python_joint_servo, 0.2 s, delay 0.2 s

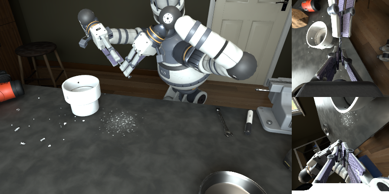R joints 119 11 121 75 -64 -69 -99, 432 145 163, -10 86 -49, -28 -50 -82, 9. L joints 154 66 90 113 -67 -79 -23, 419 205 141, 47 -40 -79, -88 -31 -36, 5. Torso joints 369. Camera 738 812 460, -46 -70 -54, -84 55 0
right.servo_j([2.076, 0.183, 2.109, 1.313, -1.115, -1.197, -1.720])
right.gripper.move(0.009)
left.servo_j([2.687, 1.152, 1.577, 1.971, -1.167, -1.383, -0.405])
left.gripper.move(0.005)
torso.move(0.369)

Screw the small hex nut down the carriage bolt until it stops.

right.servo_j([2.149, 0.220, 1.989, 1.316, -0.997, -1.121, -0.764])
right.gripper.move(0.000)
left.servo_j([2.691, 1.150, 1.580, 1.969, -1.166, -1.386, -0.402])
left.gripper.move(0.000)
torso.move(0.368)
